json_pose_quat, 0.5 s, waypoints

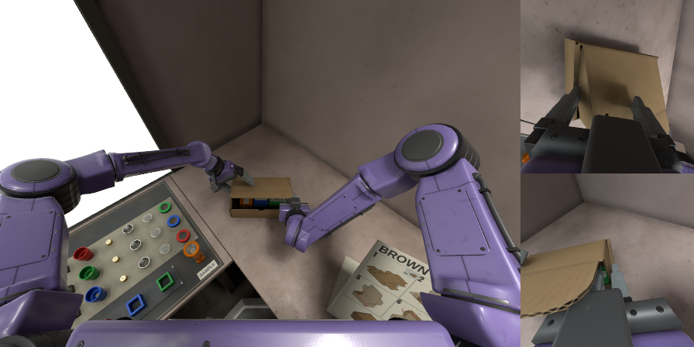R 500 -111 106, 86 -1 -51, -2 -100 -2, 18. L 544 75 120, 0 -56 -83, 0 -83 56, 94. Base. Head 0 52. Camera 125 0 735, 62 0 -79, 0 -100 0
{"right": {"position": [0.500, -0.111, 0.106], "rotation": [0.001, -0.870, 0.014, -0.493], "gripper": 0.018}, "left": {"position": [0.544, 0.075, 0.120], "rotation": [0.295, 0.955, -0.003, -0.002], "gripper": 0.094}, "base": [0.000, 0.000, 0.000], "head": [0.001, 0.907]}

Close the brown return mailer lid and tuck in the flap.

{"right": {"position": [0.471, -0.137, 0.123], "rotation": [0.001, -0.871, 0.015, -0.491]}, "left": {"position": [0.542, 0.075, 0.101], "rotation": [0.290, 0.957, -0.006, -0.002]}}
